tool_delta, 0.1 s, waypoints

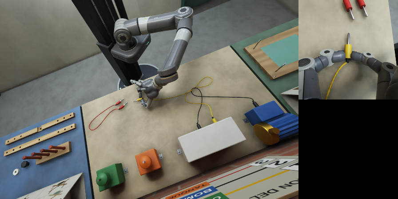R -179 751 334, -65 76 -10, -30 -13 94, 9, tips 0 -18 158, 30 125 157, 0 15 161, -30 125 157. Base. Camera 761, -15 91 39, 99 16 0

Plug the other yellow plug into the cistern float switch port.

R500500500500500500491t500503497i500497502m500492495r500495504 B500500500
